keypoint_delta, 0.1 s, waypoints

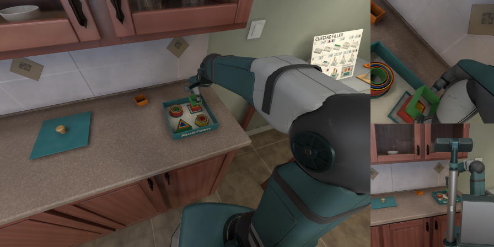R 45 437 525, 5 100 2, -31 0 95, 28, tips 15 16 124, 15 73 125, 6 43 72. Base. Head 6 50. Camera 1426, 0 76 65, 100 0 0

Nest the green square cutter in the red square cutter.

R501509504499501505502501496t500502500i499498501m500500500 B500500500
